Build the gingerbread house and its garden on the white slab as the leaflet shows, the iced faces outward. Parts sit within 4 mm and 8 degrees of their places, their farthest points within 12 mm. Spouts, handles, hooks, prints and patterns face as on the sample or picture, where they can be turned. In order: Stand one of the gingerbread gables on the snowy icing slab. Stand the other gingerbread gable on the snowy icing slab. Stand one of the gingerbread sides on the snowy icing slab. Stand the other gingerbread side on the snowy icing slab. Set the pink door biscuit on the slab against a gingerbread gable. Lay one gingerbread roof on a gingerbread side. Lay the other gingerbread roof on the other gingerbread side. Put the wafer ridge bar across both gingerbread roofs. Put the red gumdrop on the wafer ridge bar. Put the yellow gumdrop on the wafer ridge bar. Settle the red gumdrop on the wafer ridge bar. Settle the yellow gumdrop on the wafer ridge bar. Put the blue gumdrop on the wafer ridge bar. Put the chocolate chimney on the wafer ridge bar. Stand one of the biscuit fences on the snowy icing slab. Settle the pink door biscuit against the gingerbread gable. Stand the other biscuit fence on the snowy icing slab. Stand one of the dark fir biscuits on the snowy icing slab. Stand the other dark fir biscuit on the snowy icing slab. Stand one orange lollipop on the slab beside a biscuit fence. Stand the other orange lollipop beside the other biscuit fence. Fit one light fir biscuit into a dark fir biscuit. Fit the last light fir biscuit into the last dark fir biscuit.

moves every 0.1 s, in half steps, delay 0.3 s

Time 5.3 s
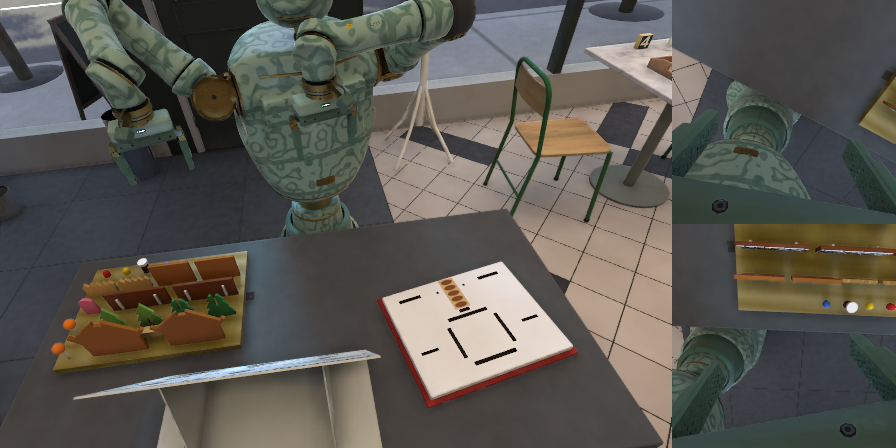C543 R400620416500600501408500461110e366546477 L488618429500600499408499461110e554562459

hold
L513502505500496500500
L534508508500490500500
L561514513500484500500
R501498503 L583520518500478500500
L595524524500474500500
L600524529500472500500
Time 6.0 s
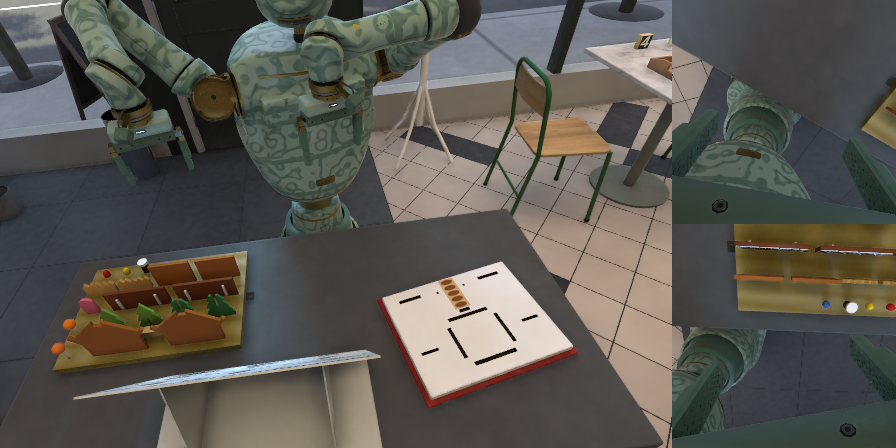C543 R400620416500600501408500461110e366546477 L493619430500600499410499457110e557562460

L601524531501472498500e582518560
L602524534503472499500e582528564
L602524539501472498500
L600524542501472498500
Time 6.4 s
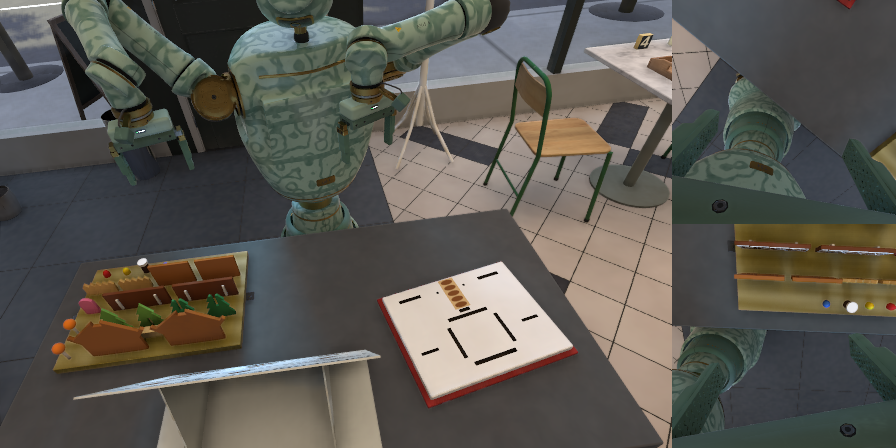C543 R400620416500600501408500461110e366546477 L513624435499600499420499440110e574564470

L597524543501474498500
L595524547501474498500
L593524550501472498500
L594524553501472498500
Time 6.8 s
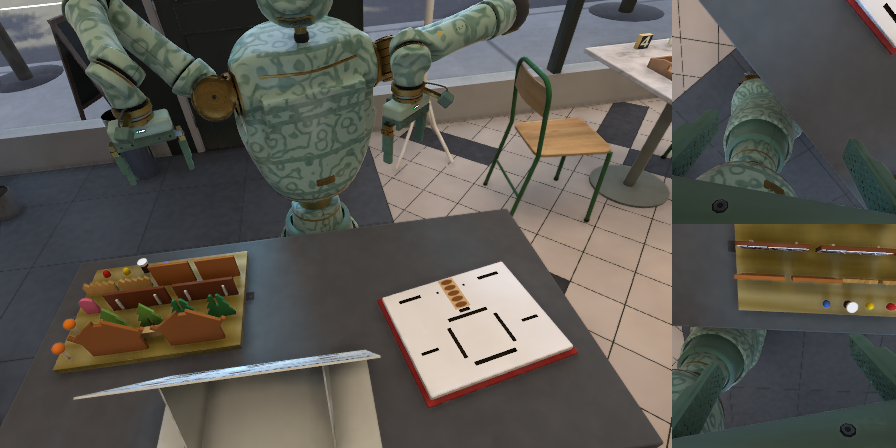C543 R400620416500600501408500461110e366546477 L535630443499600499434499425110e590570485

L591522555501474498500
L590522557501474498500
L588522561501474498500
L586522564501476498500
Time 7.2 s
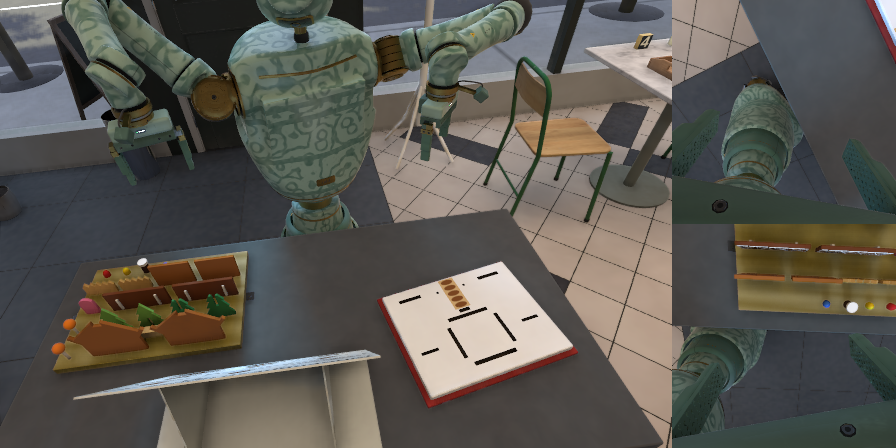C543 R400620416500600501408500461110e366546477 L555635454499600499451499413110e602578506

L584522568503476499500
L583522570503474499500
L582520569502476496500
L576518566502478496500
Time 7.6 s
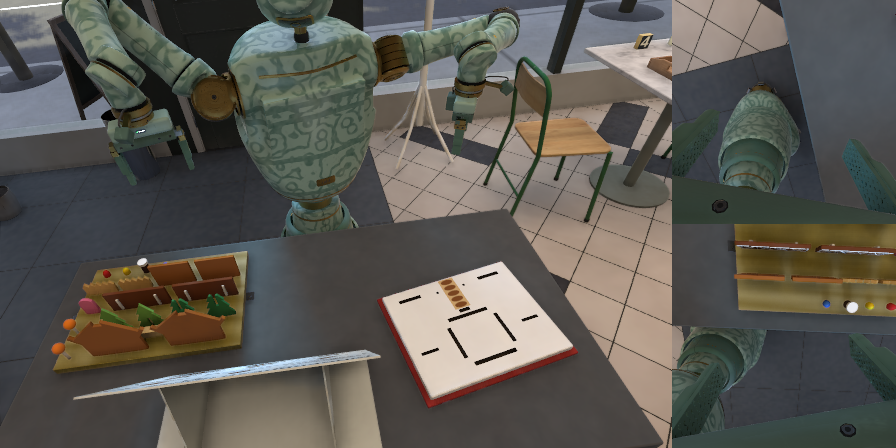C543 R400620416500600501408500461110e366546477 L573640468499600499468499405110e606592530

L562516554501480498500
L547512540501486498500
L528506524501492498500
L513500509
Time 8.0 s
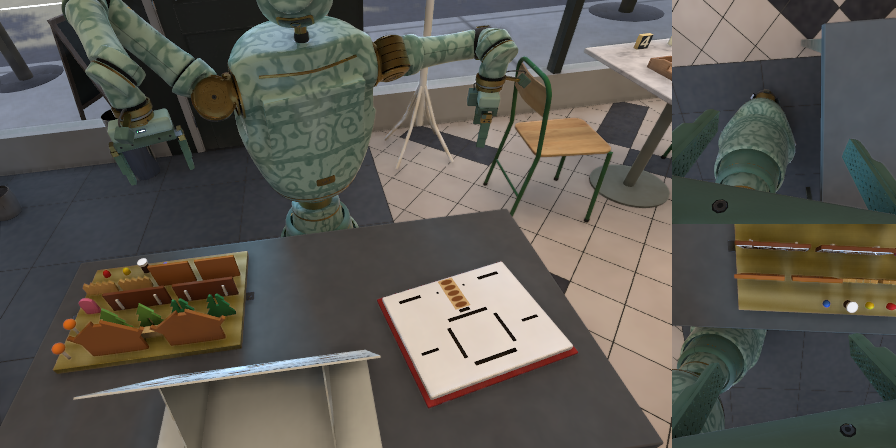C543 R400620416500600501408500461110e366546477 L588645481499600500483499401110e602608549

hold
L502500501
hold
R497498501
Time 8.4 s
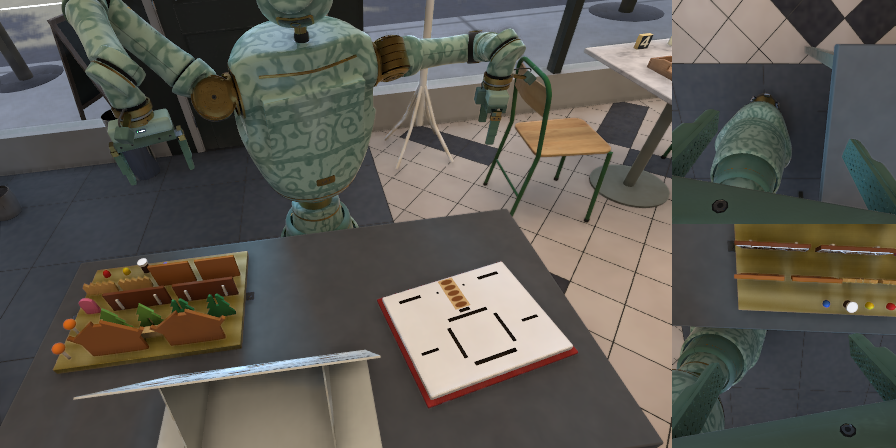C543 R400620416500600501408500461110e366546477 L595646486499600499490499400110e598613555

R487496500497502501500
R465492498e484516519
R444488500495504502500e473530531
R422490503493506501500e465542543
R406494508494508504500e462552548
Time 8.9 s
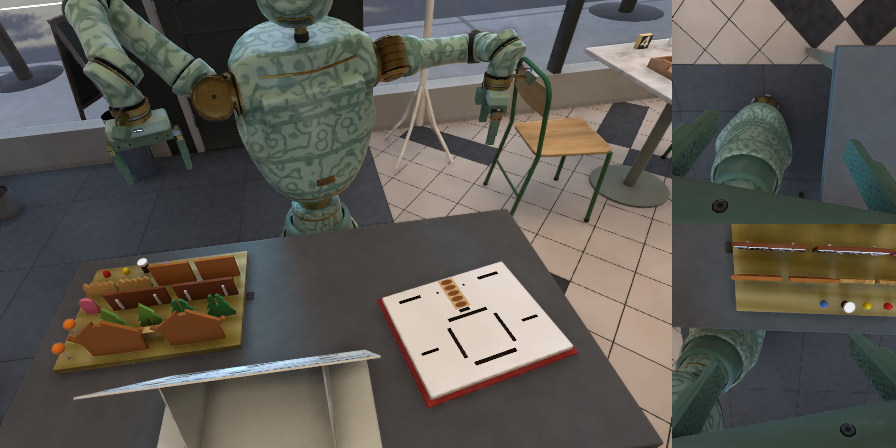C543 R398619416500600500408500462110e365546478 L595647486500600500490500400110e598613555

R396502514496508503500e459564549
R392512521496508503500e459576549
R391524528499506502500e459584544
R399536531502504501500e464586535
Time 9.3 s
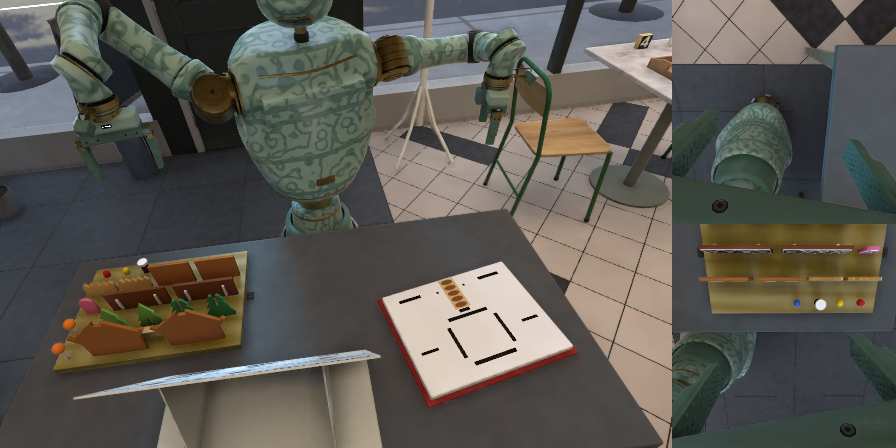C543 R380618417499600495406497466110e358555487 L595646487500600500490500400110e598613555

R410546530504502500500e471584526
R425550527506500501500e476580517
R442548522506498501500e482568509
R457540518506498501500e487554504
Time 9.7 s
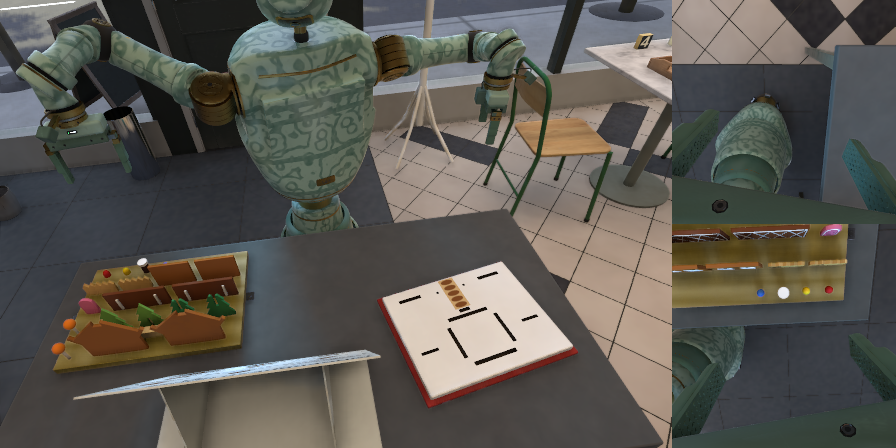C543 R358624423500600495405498469110e350573496 L595646487500600500490500400110e598613555

R471530512506498501500e491540500
R484516505e495522497
R495506502
hold
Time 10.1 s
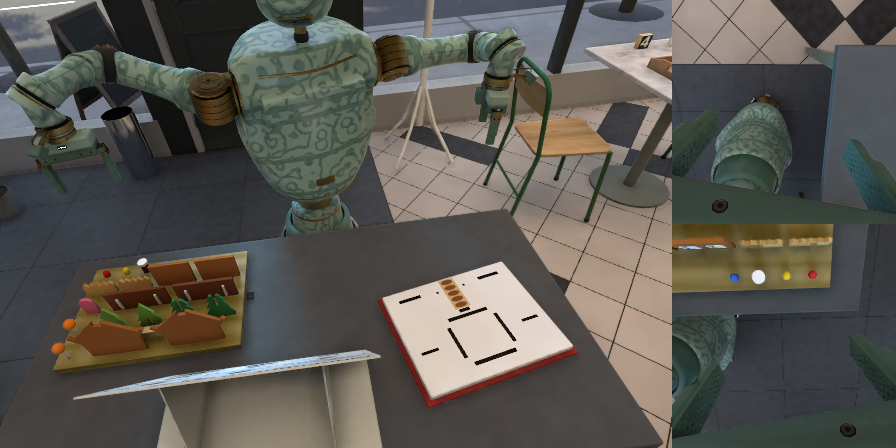C543 R348632427501600498405500468110e345588499 L595646487500600500490500400110e598613555

hold
hold
hold
B504503501
B510509503
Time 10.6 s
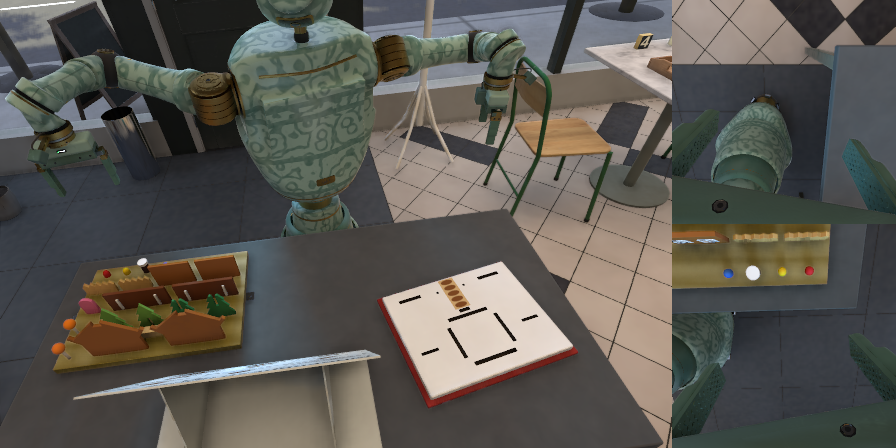C543 R346635427500600500405500468110e345591499 L595646487500600500490500400110e598613555

B517515506
B523520508
B528525509
B531528510
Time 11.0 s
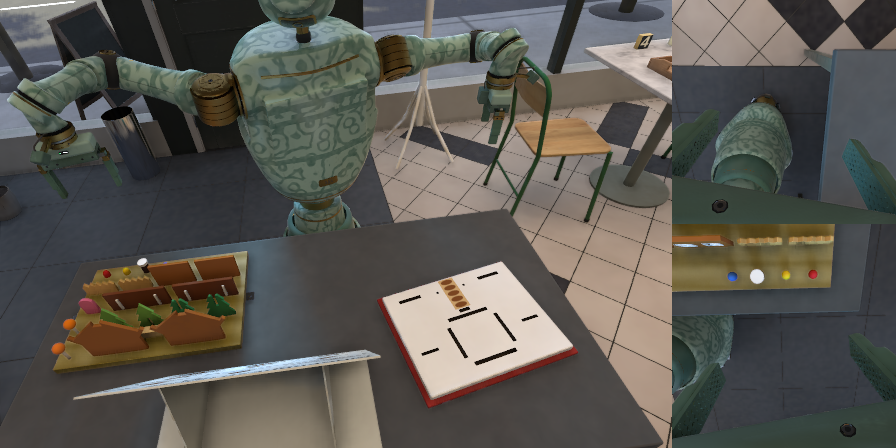C543 R348635426500600500405500467110e347591497 L597646486500600500490500400110e600613555

B533529511
B534529511
B533529511
B530527510
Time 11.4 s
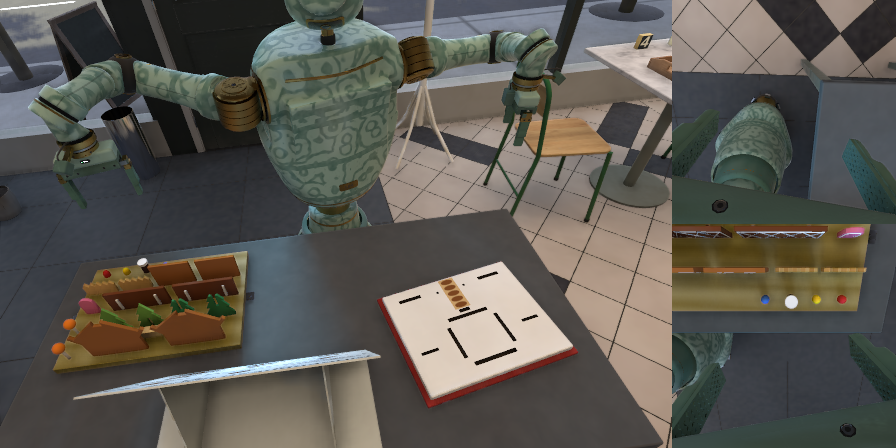C543 R367635415500600500407500465110e361591488 L614646482500600500494500400110e613613552

B526523508
B521518507
B515513505
B508507503
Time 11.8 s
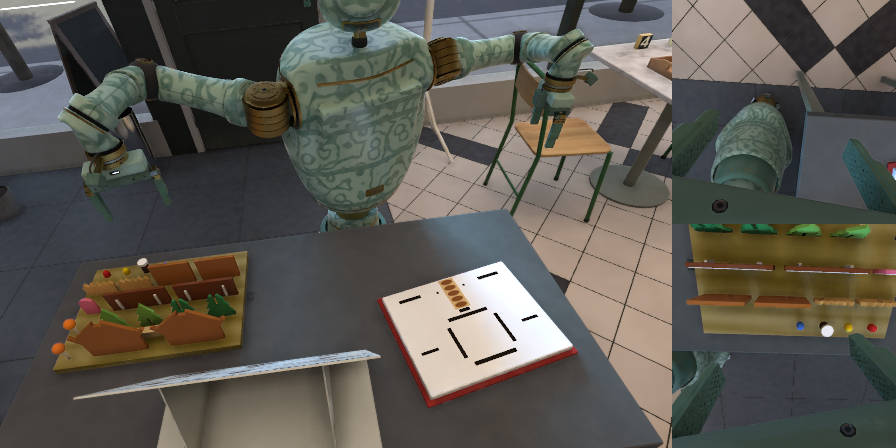C543 R387635403500600500408500462110e379591476 L632647479500600500497500400110e628613548

hold
hold
hold
hold
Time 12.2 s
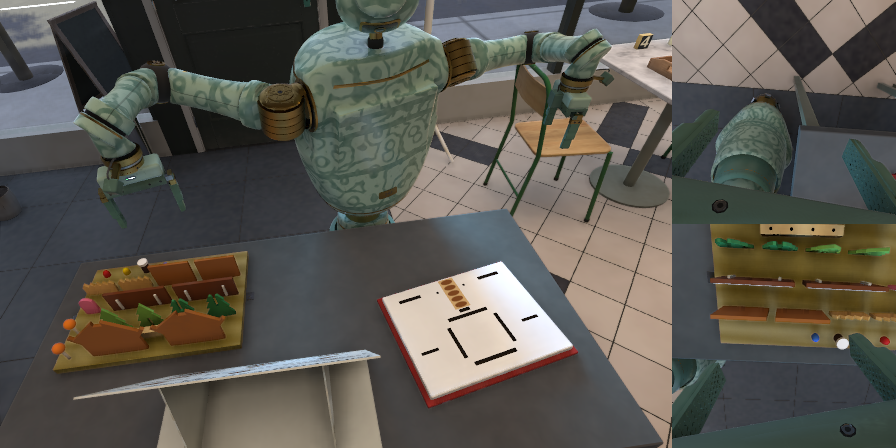C543 R395635399500600500408500460110e388591471 L639647478500600500498500400110e636613547

hold
hold
hold
R502502492500492500500
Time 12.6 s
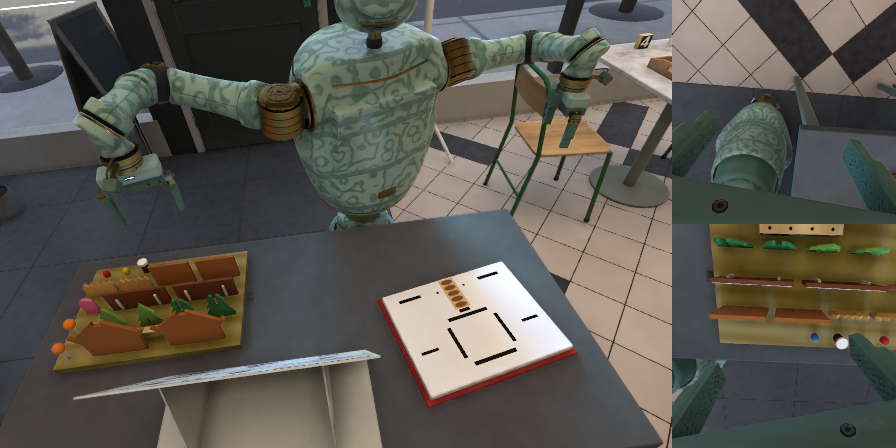C543 R395635399500600500408500460110e388591471 L638647478500600500498500400110e636613547

R506506483500484500500
R511510474500476500500
R513512466500470500500
R513514462500466500500
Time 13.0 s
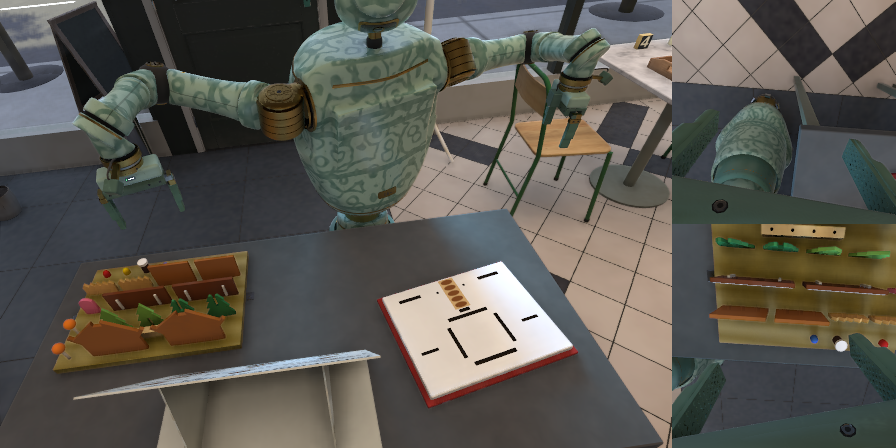C543 R395635398500600500410500457110e387591470 L638646478500600500498500400110e636613547

R515514463500464500500e491526452
R515514463500464500500
R513514462500464500500
R514514460499464502500
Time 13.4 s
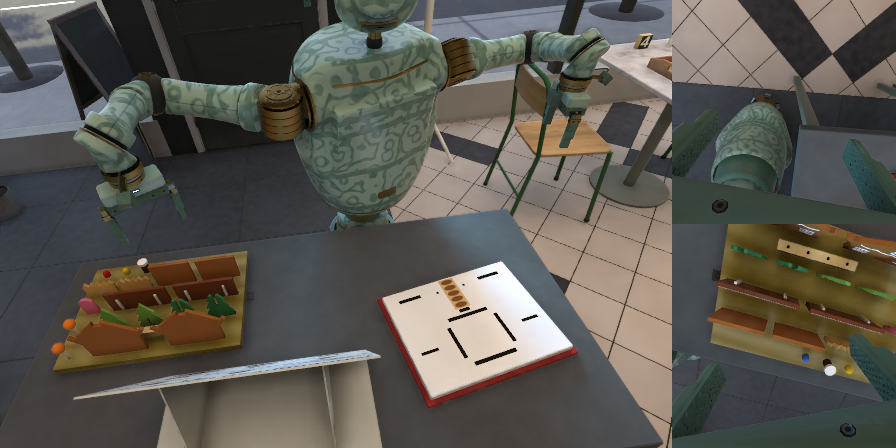C543 R398638391500600500422500437110e385594462 L638646478500600500498500400110e636613547

R516512461499464502460
R516512461500464500460e499520459
R515514463500464500460e500520460
R515514463500464500460e502520456
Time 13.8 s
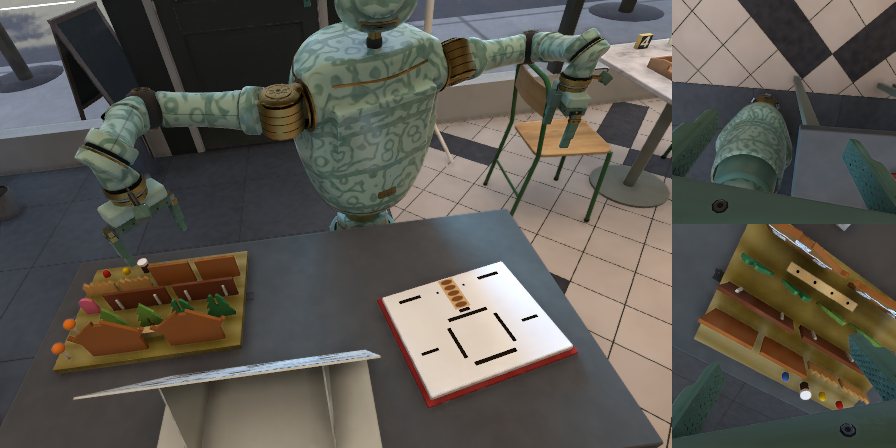C543 R401641382500600500442500419104e384599453 L638646478500600500498500400110e636613547

R516514461500464500473
R514514460498464499500
R515514463498464499500
R515512463500464500500
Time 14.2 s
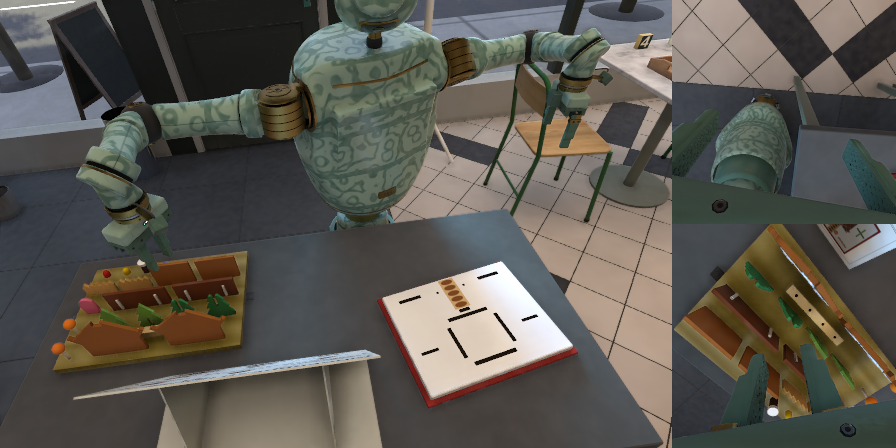C543 R404644374500600501466501406022e384603443 L638646478500600500498500400110e636613547

R515514463500464500500
R515520463497466501500
R512526468497470501500
R506532479500480500500
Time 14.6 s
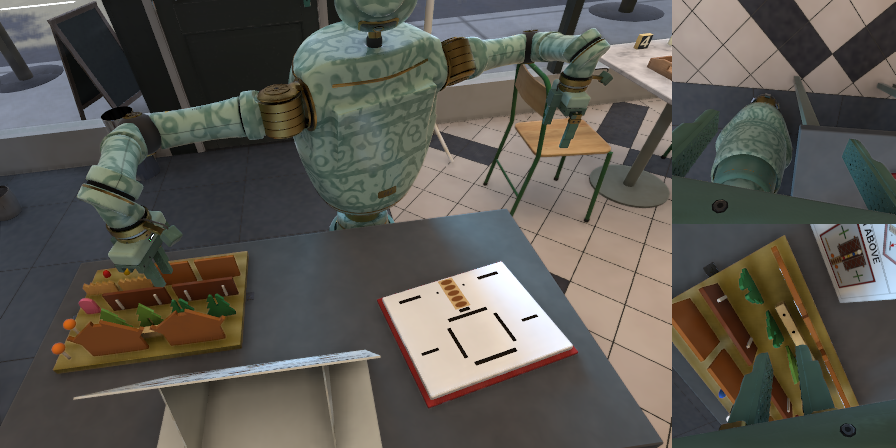C543 R407647366500600501493501400022e386605434 L638646478500600500498500400110e636613547

R503534490500490500500e502512492
R501522498
hold
R499500502
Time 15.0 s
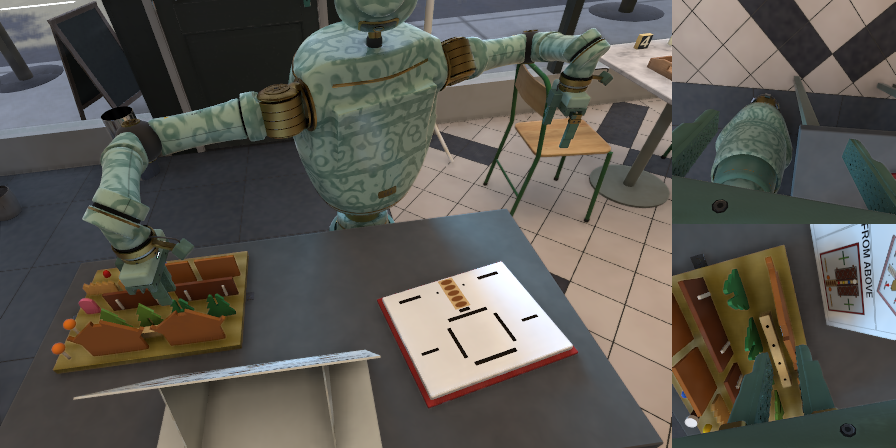C543 R409654360500600501512501401022e387605428 L638646478500600500498500400110e636613547

hold
R500502500
R500510500
R500520500
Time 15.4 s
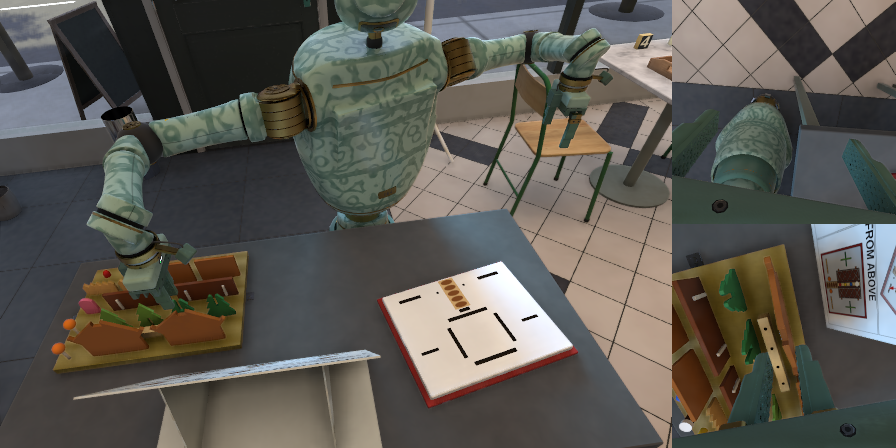C543 R409655360500600500512500401022e387607428 L638646478500600500498500400110e636613547

R500526500
R500528500
R500532500
R500536500
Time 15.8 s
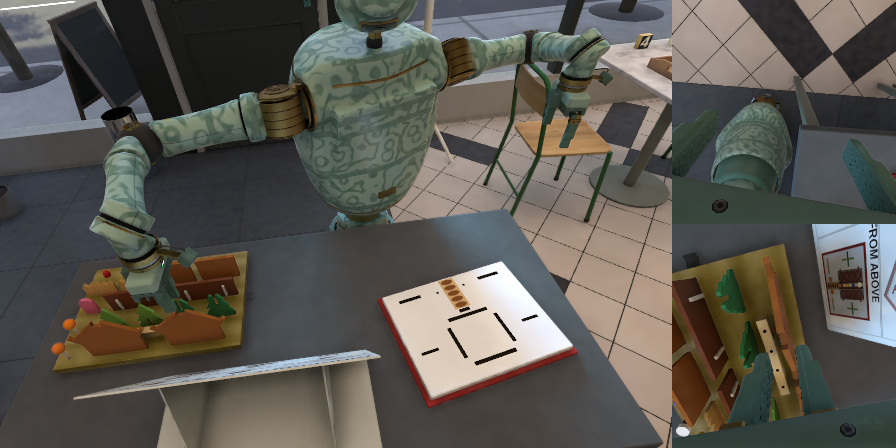C543 R409659359500600500512500401022e387607428 L638646478500600500498500400110e636613547

R500540500
R500542500
R499538502
R499532502
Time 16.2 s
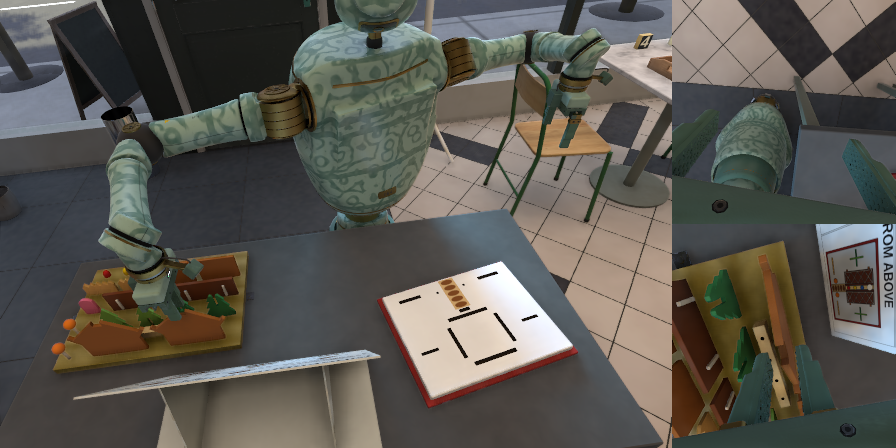C543 R410666359500600501512501401022e387607428 L638646478500600500498500400110e636613547

R500518500
R500506500
hold
hold
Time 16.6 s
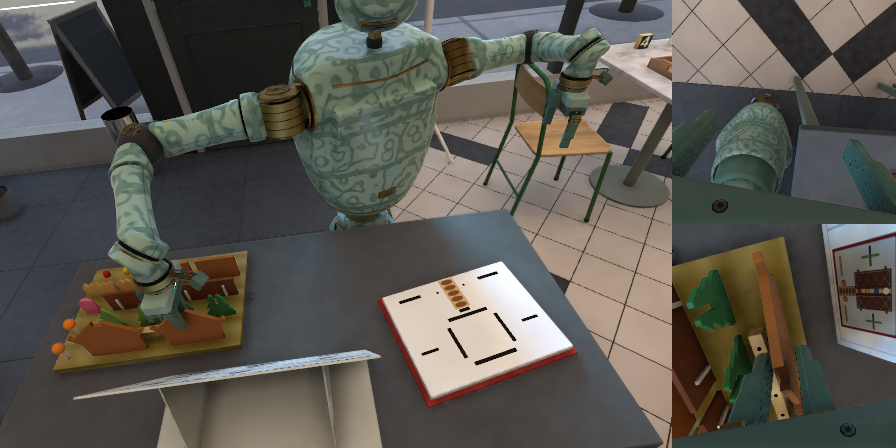C543 R409674360500600501512501401022e387607427 L638646478500600500498500400110e636613547

R500498500498500499485
hold
R500498500500500500500
hold
hold
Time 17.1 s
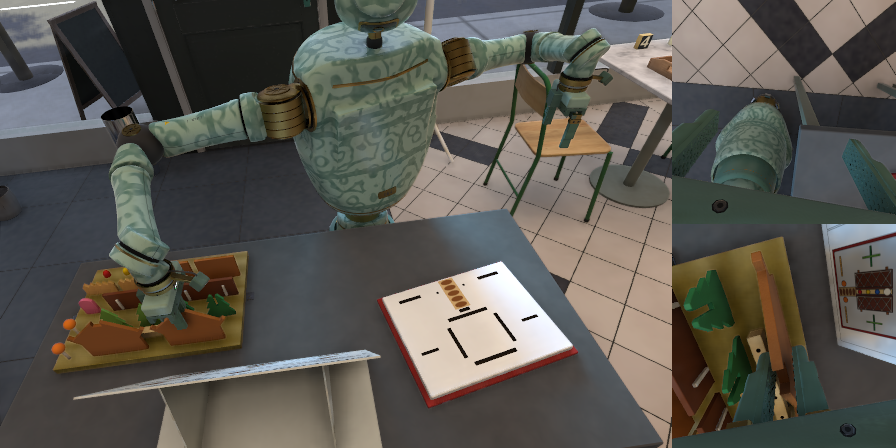C543 R409674359500600500512500401007e387607428 L638646478500600500498500400110e636613547

R500500500500500500497
R499500502500500500505
hold
hold
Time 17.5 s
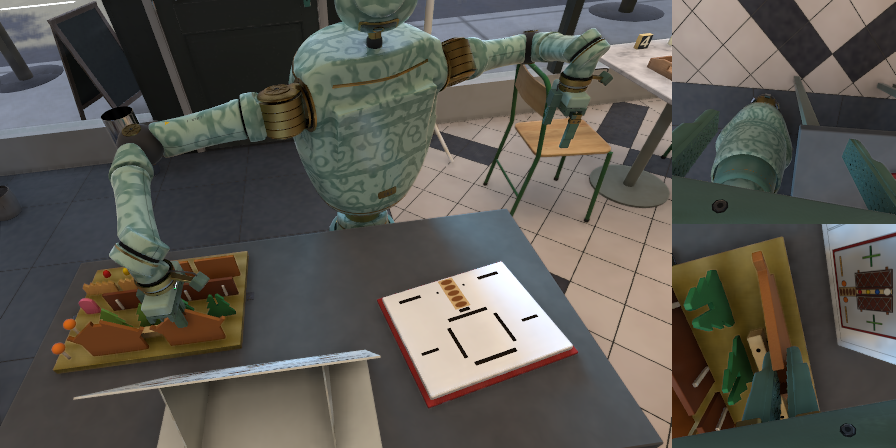C543 R409674359500600500512500401007e387607427 L638646478500600500498500400110e636613547

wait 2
R500484500e499506502
R500466500
R502452501
R510446503
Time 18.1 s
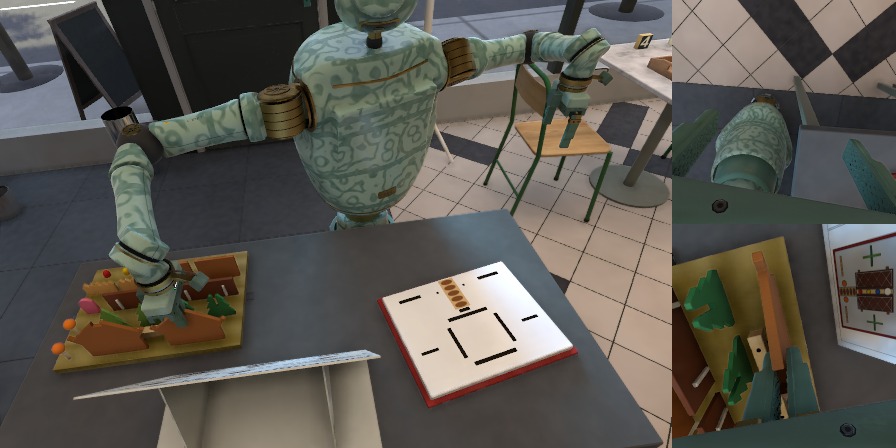C543 R409674360500600500512500401007e387607428 L638646478500600500498500400110e636613547

R543452504500498500500
R579466504
R600480506500496500500
R608490508
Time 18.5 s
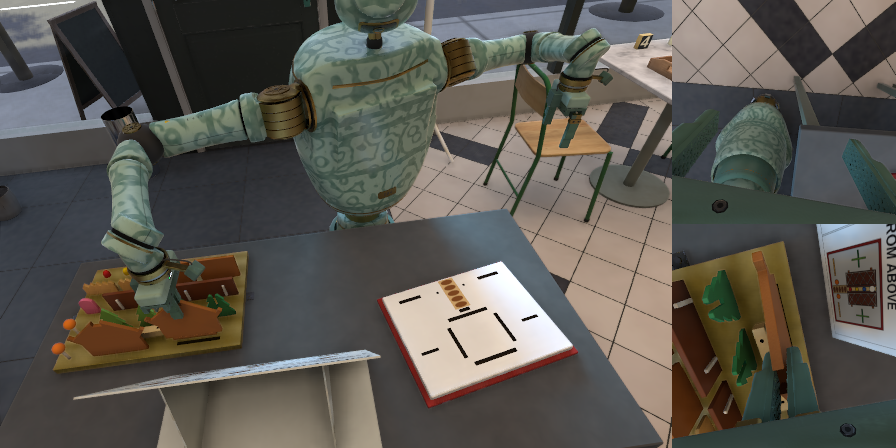C543 R410665360500600500512500401007e387607428 L638646478500600500498500400110e636613547

R608494508501496498500
R608494508501496498500
R608494508500496500500
R608494508500496500500
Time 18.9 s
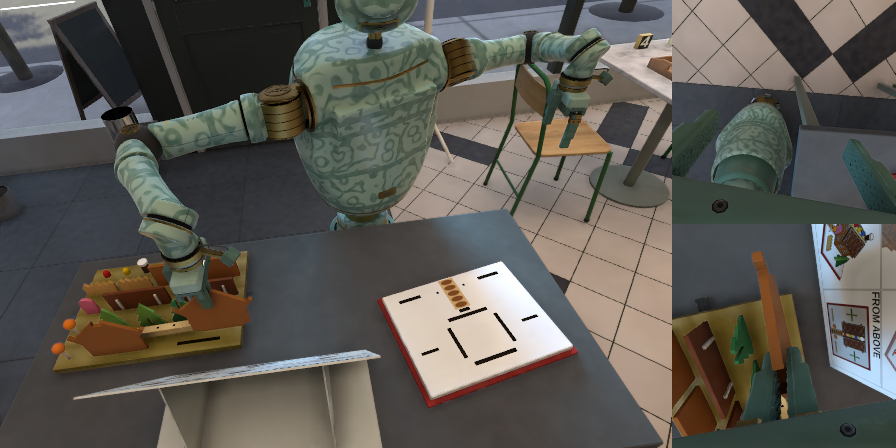C543 R427660361500600500515500401007e390605422 L638646478500600500498500400110e636613547

R611496507501496498500
R608496508501496498500e553488428
R608496508501494498500
R608494508
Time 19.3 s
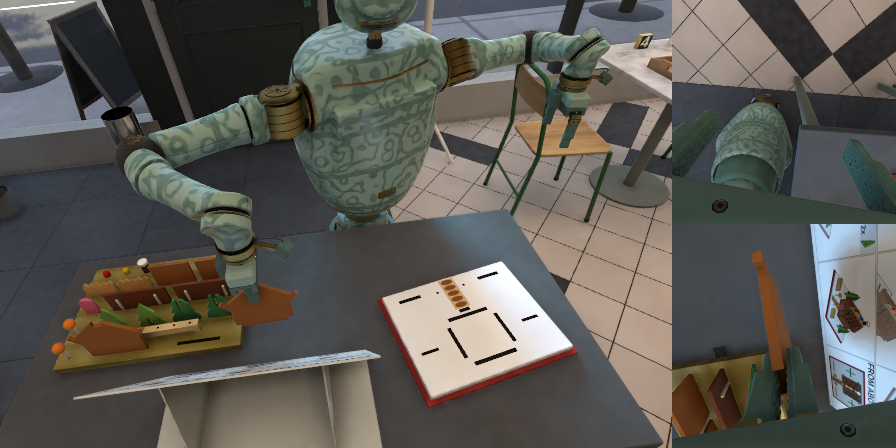C543 R450659363499600500517500401007e397605408 L638646478500600500498500400110e636613547

R610498509500496500500
R608498508500496500500
R608498508501496498500
R608498508499496497500
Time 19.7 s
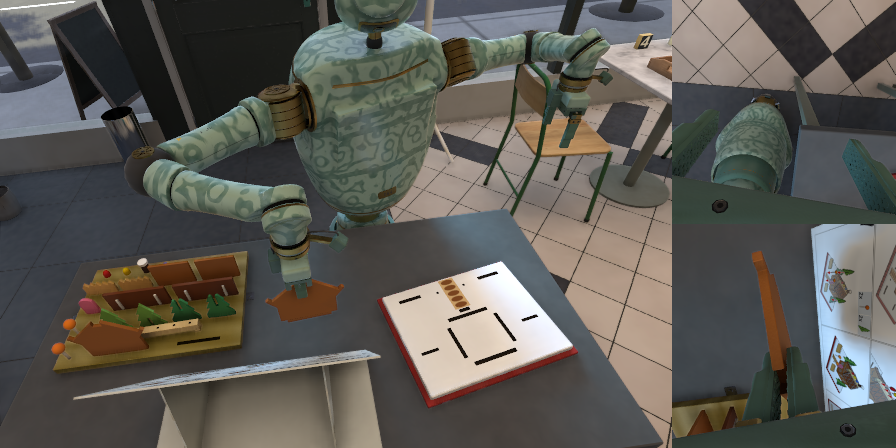C543 R477658365500600501521501402007e410602392 L638646478500600500498500400110e636613547

R608500508499496497500
R608500508499496497500
R610500509501496498500
R608500508500496500500
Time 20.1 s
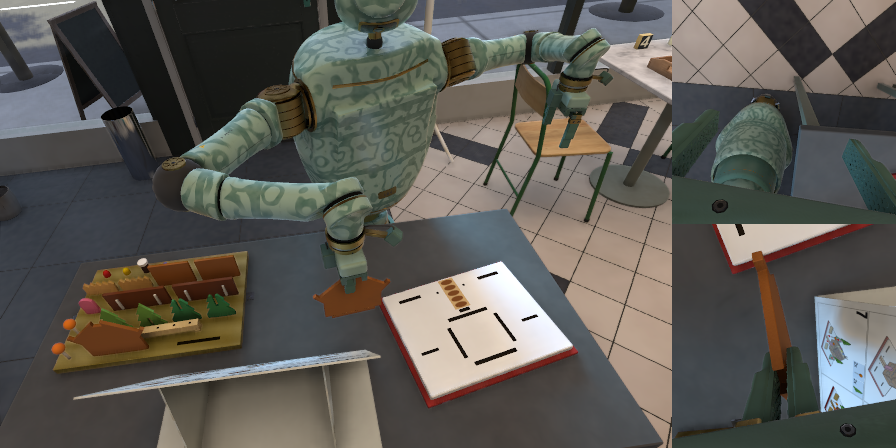C543 R500658366499600501524501403007e429600380 L638646478500600500498500400110e636613547

R606500507498496499500
R608500508499496497500
R608498508499496497500
R606498507498496499500
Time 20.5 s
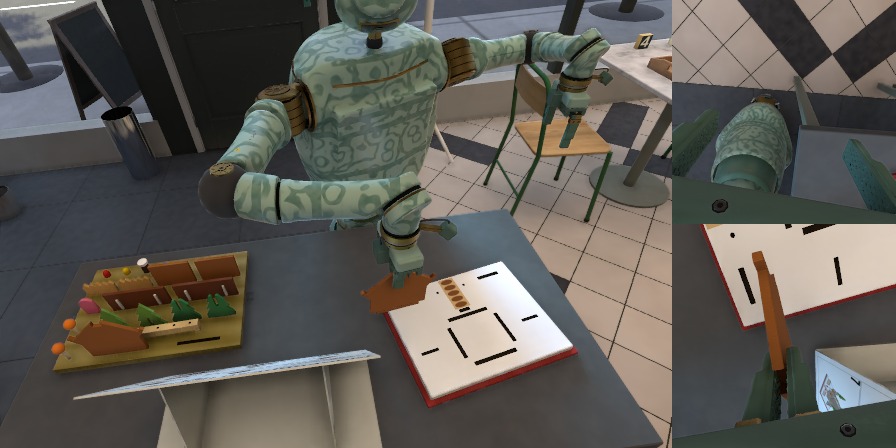C543 R524659368499600501526501404007e452600373 L638646478500600500498500400110e636613547

R603504506498496499500
R592512505499496497500
R557524502
R523532498
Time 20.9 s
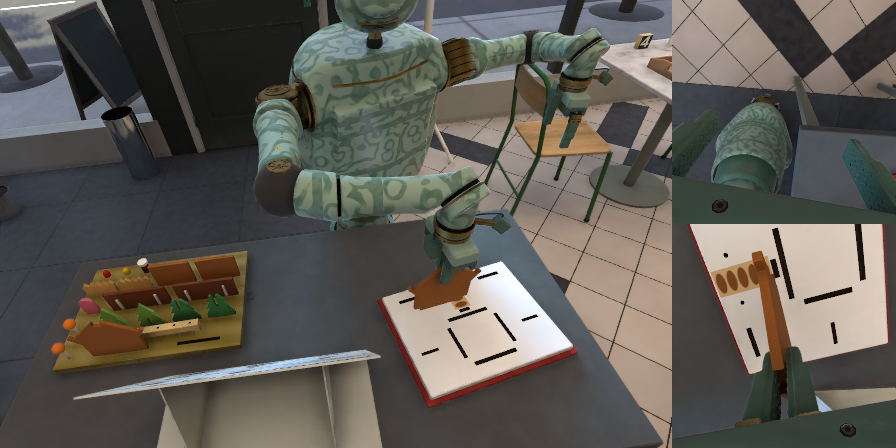C543 R547659370499600501529501404007e475600374 L638646478500600500498500400110e636613547

R504524497
R499508497500498500500
hold
R499498502500500500500
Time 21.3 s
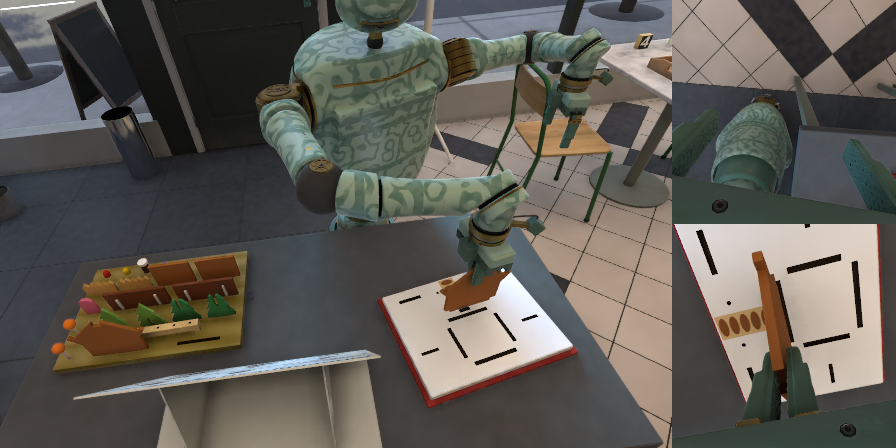C543 R560664371500600501531501405007e488604377 L638647478500600500498500400110e636613547

hold
hold
hold
hold
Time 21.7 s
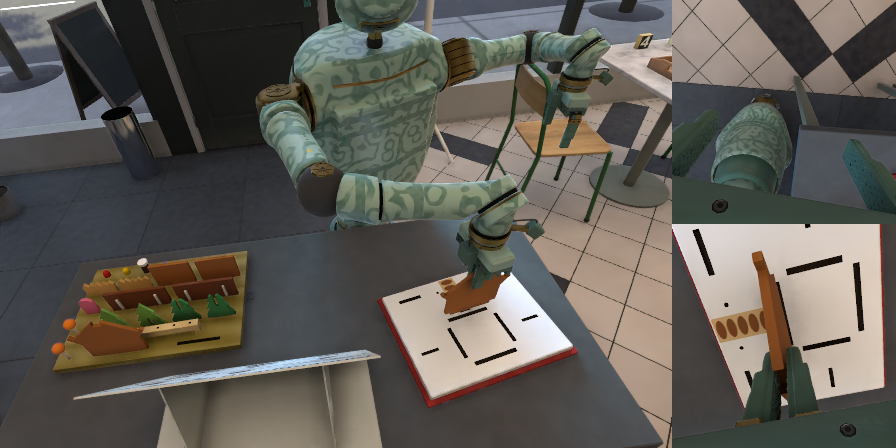C543 R561665371500600501531501405007e488604377 L638647478500600500498500400110e636613547

R500506500
R501514498
R501518498
R501518498
R500516500
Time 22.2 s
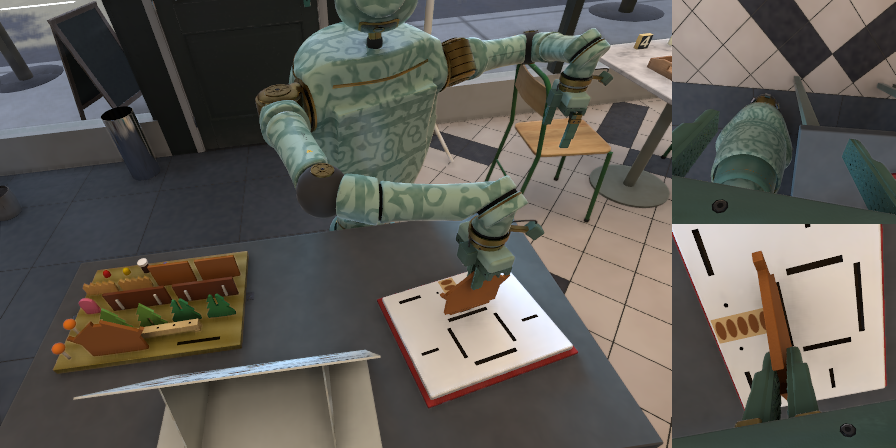C543 R561666371500600501531501405007e488605377 L638646478500600500498500400110e636613547

R500516500
R500516500
R500516500
R499514502
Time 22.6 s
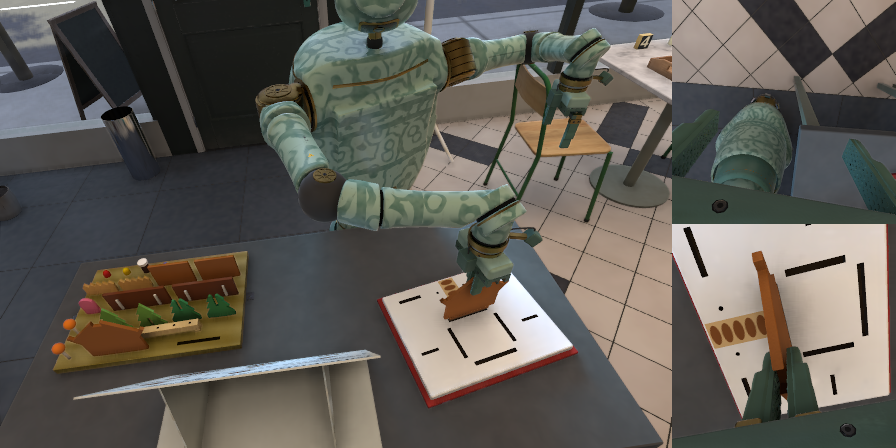C543 R561670370500600501531501405007e489607377 L638646478500600500498500400110e636613547

R499514502
R500510500
R500506500
hold
